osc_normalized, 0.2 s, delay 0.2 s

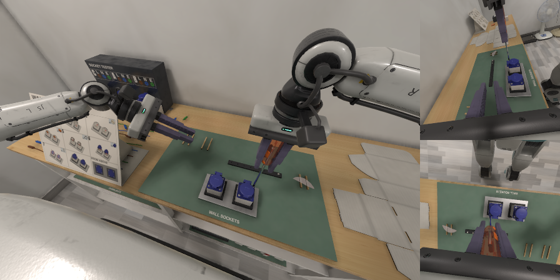R 387 -51 221, 0 0 -100, 3 100 0, 25. L 431 187 215, 26 -79 -55, -96 -19 -19, 20. Base. Camera 146 25 545, 64 21 -74, 31 -95 0

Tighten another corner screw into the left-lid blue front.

[-0.002, 0.007, -0.016, 0.003, 0.003, 0.516, 1.00, 0.000, 0.000, 0.000, 0.000, 0.000, 0.000, 0.69, 0.000, 0.000, 0.000]
